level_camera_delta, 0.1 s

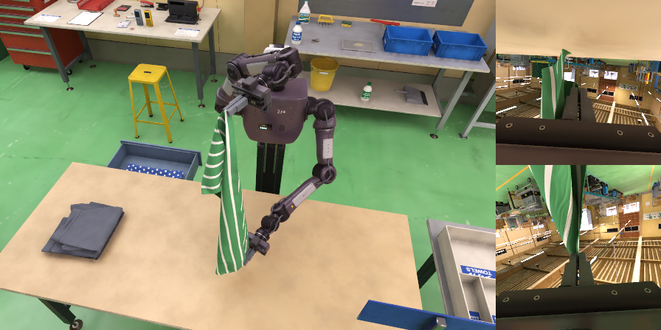R -46 562 754, -66 10 -75, 74 -9 -66, 2. L 0 1330 705, -56 24 -79, 82 0 -58, 2. Base. Camera 2217, 1 72 70, 100 -1 0

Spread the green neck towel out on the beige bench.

R500500501500500500498 L500500500500500500498 B491446488
